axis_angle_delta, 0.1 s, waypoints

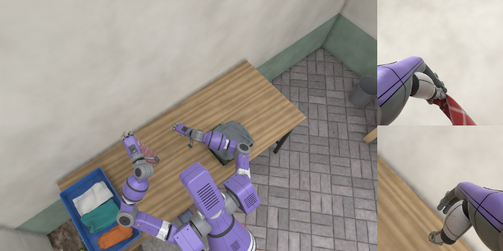R 669 -180 153, 38 9 -92, 87 30 39, 49, tips 15 15 124, 21 79 125, 4 79 125, -12 79 122. L 601 125 662, 80 -12 -58, -58 8 -81, 0, tips 14 -46 125, 22 -55 127, 2 -50 125, -13 -47 122. Base. Camera -80 185 1983, 37 -22 -90, -60 -80 -5

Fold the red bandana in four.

right position: 0.0 -0.2 -0.1; rotation: -0.75 0.10 -0.66 0.6; gripper: 4.9; thumb: 0.0 -0.1 0.0; index: 0.0 0.0 0.0; ring: 0.0 0.0 0.0
left position: 0.0 -0.3 0.1; rotation: -0.37 -0.77 0.52 0.2; thumb: 0.7 -4.1 -2.4; index: -0.4 2.8 -1.4; middle: 0.3 1.1 -0.6; ring: 0.0 0.0 0.0
